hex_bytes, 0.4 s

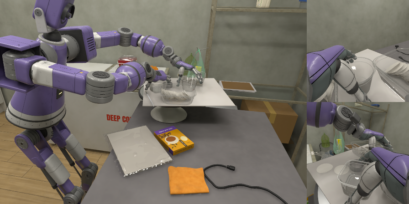R 23 435 1101, -5 83 55, 87 -23 43, 96, tips 15 -18 121, 21 111 122, 4 109 124, -12 110 120. L 201 431 1107, 10 85 -52, -92 28 27, 96, tips 15 17 121, 21 -111 122, 4 -109 124, -12 -109 120. Camera 627, 0 44 90, 100 -1 0

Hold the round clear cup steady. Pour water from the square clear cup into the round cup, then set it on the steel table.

8008008008008008000357FF83D8128007C880E8017B48028017A980580080080080080080000080B80D7FD8037E17E78018587FD801845806
